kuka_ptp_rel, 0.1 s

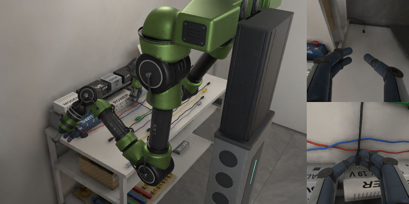R joints 11 23 72 -30 -81 -106, 619 -357 814, 5 13 -99, -14 98 12, 6, tips 0 -12 145, 12 12 146, -12 10 146. L joints -3 -4 129 -41 -99 -95, 492 275 972, 43 -1 -90, 1 100 0, 24, tips 0 21 145, 12 -20 147, -12 -20 147. Torso joints 642. Base. Camera -354 920 1764, 48 -71 -51, -82 -57 3

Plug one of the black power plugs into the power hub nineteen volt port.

R: PTP_REL {A1 -0.05, A2 0.48, A3 -0.79, A4 -0.04, A5 0.22, A6 0.19}
R: GRIP(0.0)
R: SET_thumb({thumb_x 0.0, thumb_y 2.5, thumb_z -2.0})
R: SET_index({index_x 0.0, index_y -1.9, index_z -1.5})
R: SET_middle({middle_x 0.0, middle_y -1.5, middle_z -0.5})
L: PTP_REL {A1 0.00, A2 0.05, A3 -0.08, A4 0.00, A5 0.01, A6 0.00}
L: GRIP(24.0)
